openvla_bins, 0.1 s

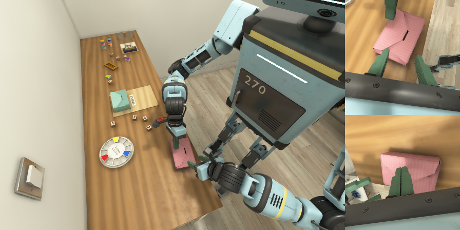R 16 145 756, 4 89 46, -42 -41 81, 0. L 102 201 710, -42 -1 91, 88 -25 40, 53. Base. Camera 1573, 0 -62 -79

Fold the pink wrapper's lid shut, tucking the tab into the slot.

128 122 130 123 108 121 12 131 132 116 131 128 117 215 128 128 128
